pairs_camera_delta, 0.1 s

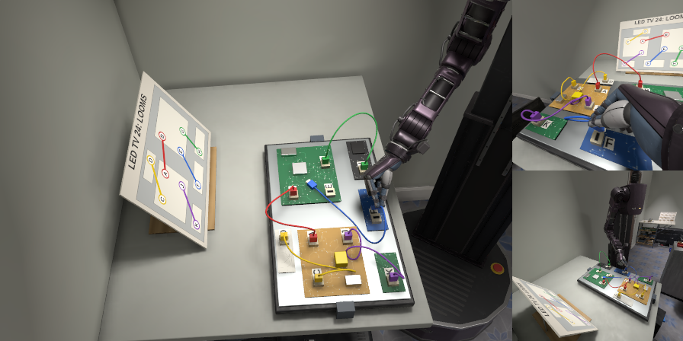R 301 78 1094, 8 99 8, -100 7 3, 0, tips 13 34 106, 14 46 106, 5 38 53, -9 36 47, -18 35 43. Base. Camera 1040, -6 -62 -78

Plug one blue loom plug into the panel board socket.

position x=+0 y=+2 z=+2 rotation rx=-5.3 ry=+3.9 rz=+0.5 thumb thumb_x=+2 thumb_y=+23 thumb_z=-9 index index_x=+4 index_y=-23 index_z=-10 middle middle_x=+0 middle_y=+0 middle_z=+0 ring ring_x=+0 ring_y=+0 ring_z=+0 little little_x=+1 little_y=-1 little_z=+1 | base forward=+0 left=+0 turn_left=+0.0
